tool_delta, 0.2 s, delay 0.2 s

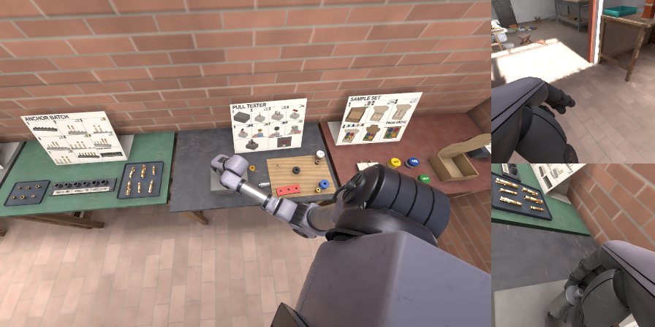R -132 824 369, -6 100 1, -76 -5 65, 19, tips 15 32 124, 22 66 126, 5 65 125, -12 59 122, -31 60 109. L -229 767 -307, -49 86 15, 18 -7 98, 96, tips 15 12 123, 26 -105 124, 5 -106 125, -16 -106 122, -40 -102 103. Base. Head -59 63. Camera 1748, 0 89 45, 100 0 0

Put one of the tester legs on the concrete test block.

R499500515501499500485t506537482i498473489m500486494r500500500l500500500 L500500500 B500500500 E500500
